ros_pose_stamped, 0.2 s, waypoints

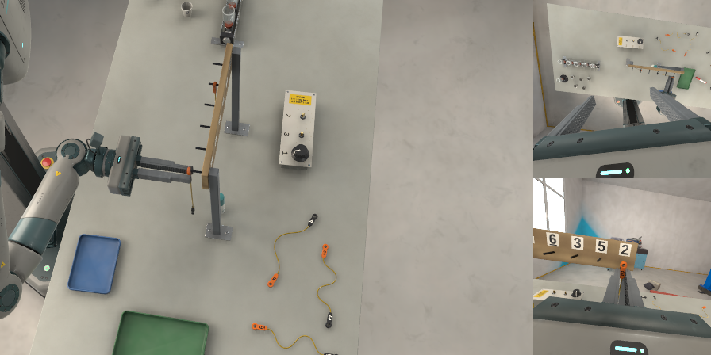R 437 -303 312, 96 -27 0, -27 -96 -1, 11. L 521 42 764, 0 0 -100, 0 -100 0, 128. Base. Camera 464 -933 1652, 10 41 -91, 99 -14 5
right_pose: {position: {x: 0.4371, y: -0.3026, z: 0.3124}, orientation: {x: 0.699, y: -0.099, z: 0.702, w: 0.095}}
right_gripper: {position: 0.0112}
left_pose: {position: {x: 0.5207, y: 0.0424, z: 0.7643}, orientation: {x: -1.000, y: -0.001, z: 0.001, w: 0.000}}
left_gripper: {position: 0.1280}
base: {forward: 0.0000, left: 0.0000, turn_left: 0.000}

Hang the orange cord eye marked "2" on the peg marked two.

right_pose: {position: {x: 0.4490, y: -0.3064, z: 0.3123}, orientation: {x: 0.699, y: -0.099, z: 0.702, w: 0.095}}
right_gripper: {position: 0.0002}
left_pose: {position: {x: 0.5207, y: 0.0425, z: 0.7643}, orientation: {x: -1.000, y: -0.001, z: 0.001, w: 0.000}}
base: {forward: -0.0001, left: 0.0001, turn_left: 0.000}
